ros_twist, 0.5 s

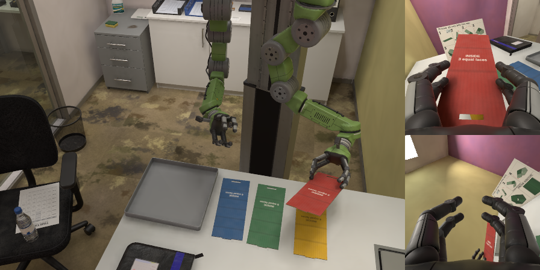R 471 88 379, 66 71 25, 43 -8 -90, 35, tips 18 -26 147, 18 26 146, -18 26 147, -18 -26 146. L 326 425 222, 97 1 -22, -3 -98 -18, 84, tips 18 50 147, 18 -50 147, -18 -57 146, -18 57 146. Base. Camera 1363 602 1250, -63 -44 -64, -55 83 -2

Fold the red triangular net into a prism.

right_twist: {linear: {x: 0.000, y: -0.001, z: 0.000}, angular: {x: 0.00, y: 0.00, z: 0.00}}
right_gripper: {position: 0.036}
right_thumb: {thumb_x: 0.000, thumb_y: 0.000, thumb_z: 0.000}
right_index: {index_x: 0.000, index_y: 0.000, index_z: 0.000}
right_middle: {middle_x: 0.000, middle_y: 0.000, middle_z: 0.000}
right_ring: {ring_x: 0.000, ring_y: 0.000, ring_z: 0.000}
left_twist: {linear: {x: 0.069, y: -0.116, z: 0.143}, angular: {x: 0.23, y: -0.21, z: -0.51}}
left_gripper: {position: 0.084}
left_thumb: {thumb_x: 0.000, thumb_y: 0.000, thumb_z: 0.000}
left_index: {index_x: 0.000, index_y: 0.000, index_z: 0.000}
left_middle: {middle_x: 0.000, middle_y: 0.012, middle_z: -0.004}
left_ring: {ring_x: 0.000, ring_y: -0.012, ring_z: -0.004}
cmd_vel: {linear: {x: 0.000, y: 0.000}, angular: {z: 0.000}}
